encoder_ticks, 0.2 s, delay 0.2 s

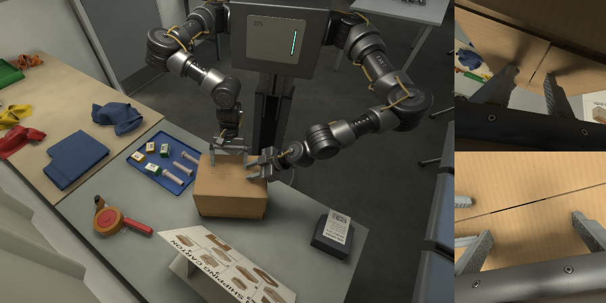R joints 99 8 -114 104 -62 -19 -9, 545 -50 218, 37 9 -93, 23 -97 0, 110. L joints 84 30 -104 94 -31 12 83, 556 36 223, 4 -72 -69, 96 22 -17, 40. Torso joints 851. Base. Camera 1032 146 941, -58 -24 -78, -33 94 -4
3172,2142,747,3230,1341,1835,1943,110,3005,2390,863,3116,1700,2183,2988,40,851,0,0,2048

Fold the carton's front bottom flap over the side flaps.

3199,2147,764,3269,1316,1850,1980,110,3025,2400,869,3121,1682,2200,2998,40,850,0,0,2048
